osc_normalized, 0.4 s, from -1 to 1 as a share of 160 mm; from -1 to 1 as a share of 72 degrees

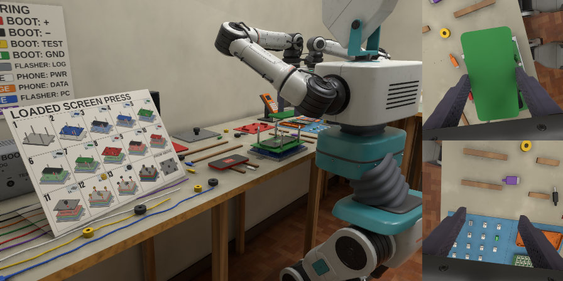R 396 -184 140, 0 0 -100, 98 18 0, 85. L 323 37 148, 0 -1 -100, -100 0 0, 73. Base. Camera -508 954 390, 80 -53 -28, -56 -83 -1

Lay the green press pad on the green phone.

[0.001, 0.004, -0.001, 0.000, 0.000, 0.000, -0.32, 0.000, 0.000, 0.000, 0.000, 0.000, 0.000, -0.04, 0.000, 0.000, 0.071]
